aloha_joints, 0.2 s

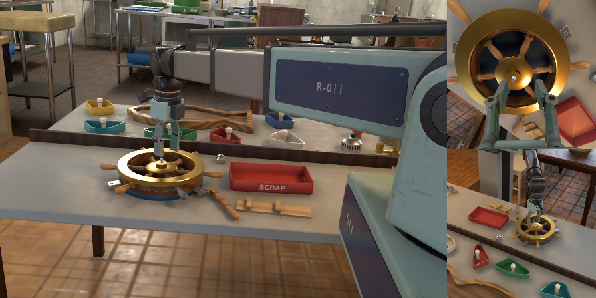R joints 56 83 159 168 0 -83 -22, 489 -645 92, -1 0 -100, -55 -84 1, 46. Torso joints 666. Base. Camera 288 393 500, 5 -93 -36, -100 -7 7
[0.971, 1.447, 0.159, 0.168, -0.009, -1.448, -0.391, 0.48, 0.666, 0.000, 0.000, 0.000]

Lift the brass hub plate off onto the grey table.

[0.953, 1.410, 0.159, 0.168, 0.003, -1.407, -0.287, 0.48, 0.666, 0.000, 0.000, 0.000]
